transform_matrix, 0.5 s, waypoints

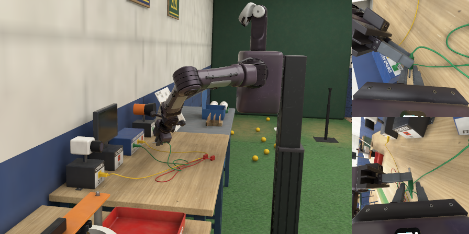R 495 -20 97, 5 78 -62, 39 -59 -71, 29. L 513 5 95, 40 -58 -71, -40 58 -71, 13. Base. Camera 106 1804 558, 17 -97 -18, -98 -18 2
right matrix: 0.918 0.393 0.051 0.495 0.209 -0.589 0.781 -0.020 0.337 -0.706 -0.622 0.097; gripper: 0.029
left matrix: -0.827 -0.399 0.397 0.513 -0.563 0.584 -0.585 0.005 0.002 -0.707 -0.708 0.095; gripper: 0.013
base: 0.000 0.000 0.000

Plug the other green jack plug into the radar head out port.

right matrix: 0.920 0.389 0.052 0.495 0.206 -0.589 0.781 -0.016 0.335 -0.708 -0.622 0.094; gripper: 0.003
left matrix: -0.824 -0.401 0.400 0.513 -0.566 0.585 -0.581 0.004 -0.001 -0.705 -0.709 0.095; gripper: 0.000
